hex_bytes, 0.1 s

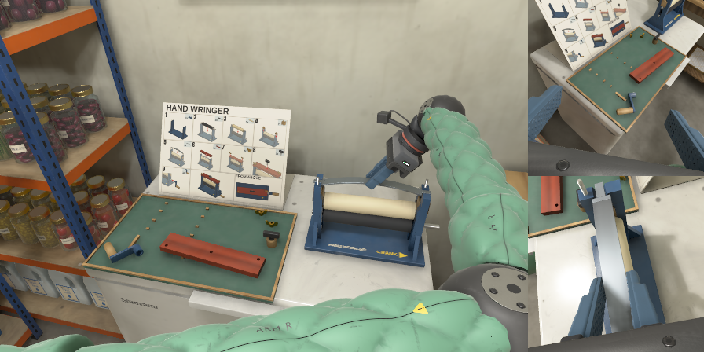R 228 527 710, -55 83 13, 25 1 97, 24. L -633 353 707, 76 59 26, 29 4 -96, 110. Base. Camera 735, -3 58 82, 100 6 0

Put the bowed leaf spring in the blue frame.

7E2803837800800800FFF800800800800800800000800800800
